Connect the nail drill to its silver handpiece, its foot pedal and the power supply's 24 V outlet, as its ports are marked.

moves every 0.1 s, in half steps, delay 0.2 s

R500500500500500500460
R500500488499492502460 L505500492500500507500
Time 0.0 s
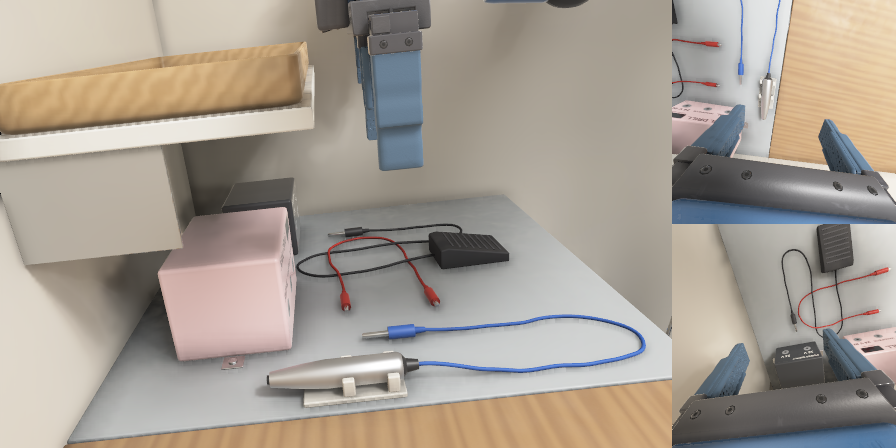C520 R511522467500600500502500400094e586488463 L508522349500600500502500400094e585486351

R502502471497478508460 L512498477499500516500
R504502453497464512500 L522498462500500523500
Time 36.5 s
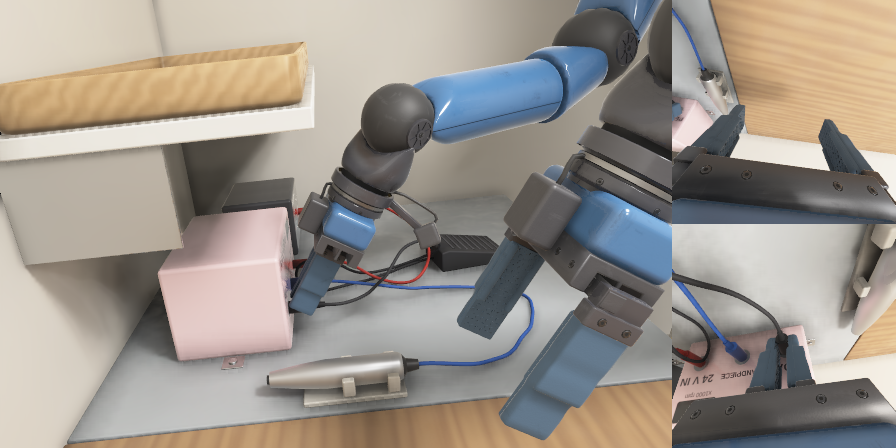C520 R482573386447585497505500400017e581513429 L521555324447585499502500400094e622534349

hold
R503496499
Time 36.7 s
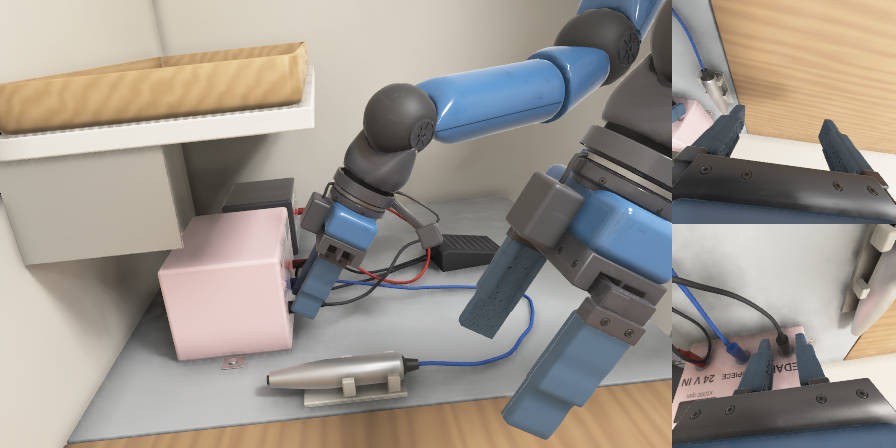C520 R483573386447585498505500400030e581513429 L521554324447585499502500400094e622534349

R519476500
R538456503500500500530
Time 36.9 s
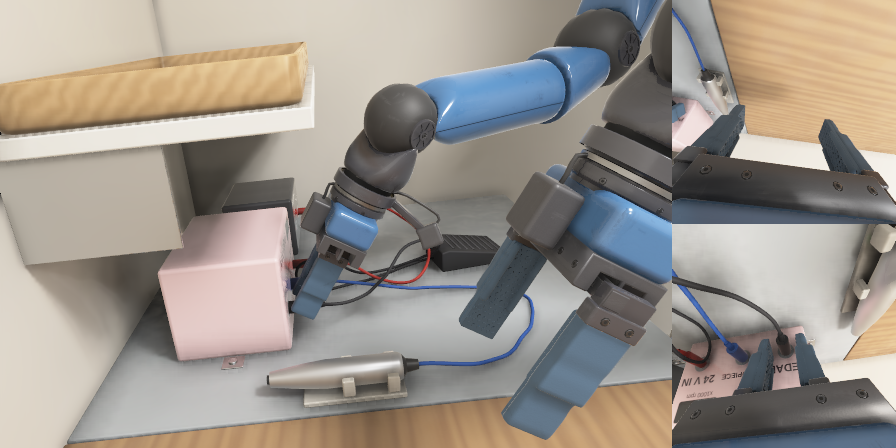C520 R483573386447585498504500400030e582513429 L521555324447585499502500400094e622534349

R562444503
R580438505
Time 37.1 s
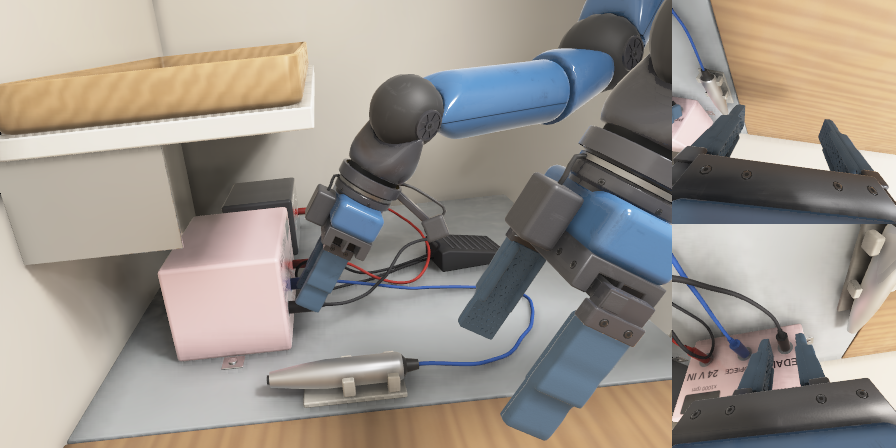C520 R486569386447585498505500400030e583515430 L521555324447585499502500400094e622534349

R591444505
R588456506
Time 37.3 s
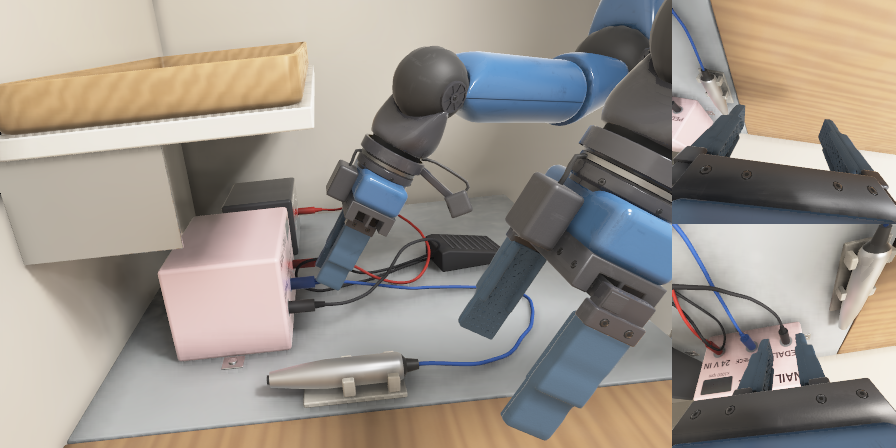C520 R493563386447585497505500400030e589519432 L521555324447585499502500400094e622534349

R573468503
R553476502
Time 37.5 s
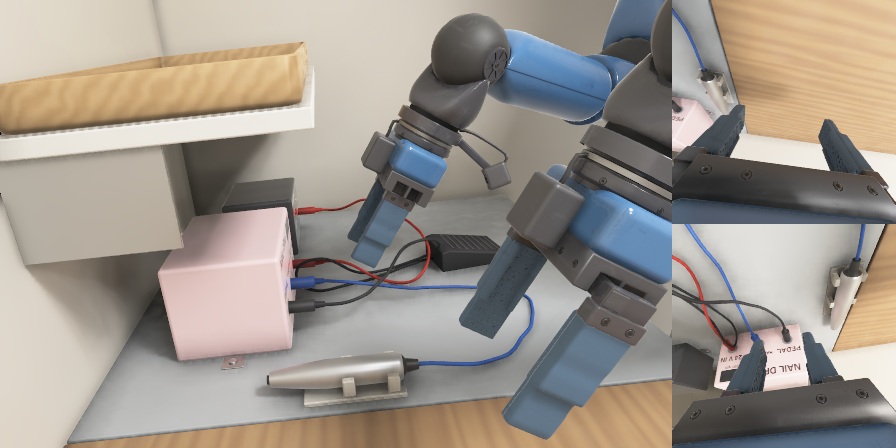C520 R501558387447585497505500400047e596524434 L521554324447585499502500400094e622534349

R527488503
hold
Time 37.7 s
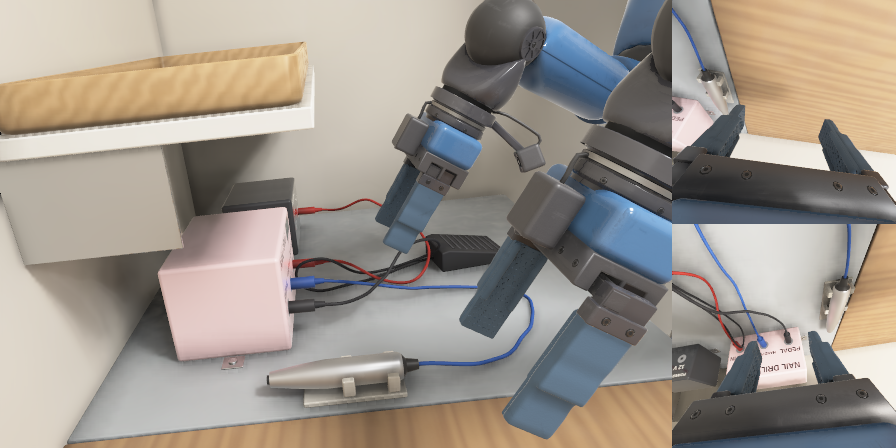C520 R511553387446584497505500400060e601526436 L521554324447585499502500400094e622534349

R500500500
hold
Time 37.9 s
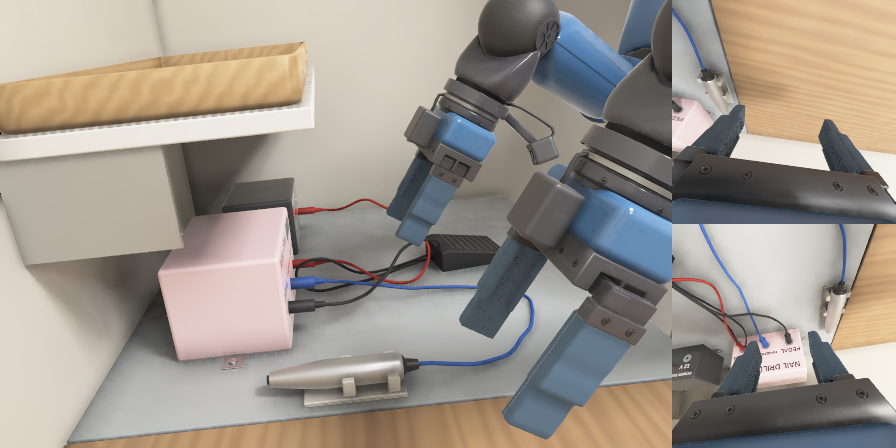C520 R513552387447585497505500400060e603527437 L521554324447585499502500400094e622534349

hold
hold
